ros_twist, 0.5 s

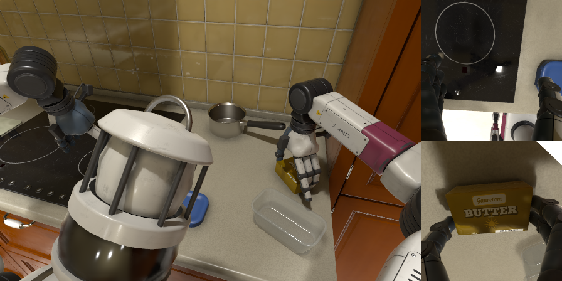R 718 -207 938, 0 0 -100, -79 -61 0, 97, tips 0 -58 145, 23 56 147, 0 56 147, -23 101 130. L 559 290 1040, 30 0 -95, 0 -100 0, 126, tips 0 76 145, 23 -74 147, 0 -74 147, -23 -74 147. Camera 166 -148 1436, 76 24 -60, 29 -96 -2

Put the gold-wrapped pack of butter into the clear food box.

right_twist: {linear: {x: 0.000, y: 0.000, z: 0.001}, angular: {x: 0.00, y: 0.00, z: 0.00}}
right_gripper: {position: 0.081}
right_thumb: {thumb_x: 0.000, thumb_y: 0.009, thumb_z: 0.003}
right_index: {index_x: 0.000, index_y: -0.007, index_z: 0.003}
right_middle: {middle_x: 0.000, middle_y: -0.007, middle_z: 0.003}
right_ring: {ring_x: 0.000, ring_y: -0.016, ring_z: 0.013}
left_twist: {linear: {x: 0.000, y: 0.000, z: 0.000}, angular: {x: 0.00, y: 0.00, z: 0.00}}
left_gripper: {position: 0.126}
left_thumb: {thumb_x: 0.000, thumb_y: 0.000, thumb_z: 0.000}
left_index: {index_x: 0.000, index_y: 0.000, index_z: 0.000}
left_middle: {middle_x: 0.000, middle_y: 0.000, middle_z: 0.000}
left_ring: {ring_x: 0.000, ring_y: 0.000, ring_z: 0.000}
